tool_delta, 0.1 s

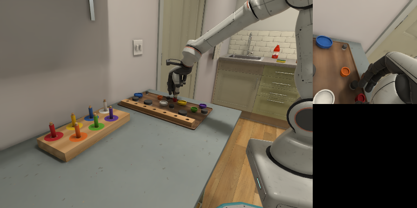R 113 334 955, -2 100 3, -25 -3 97, 32, tips 22 40 177, 34 93 178, 9 94 178, -14 57 94, -30 55 85. Base. Camera 1248, 1 39 92, 100 -3 0

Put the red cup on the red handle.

R494503501499498517499t500500500i500500500m500500500r500500500l500500500 B500500500
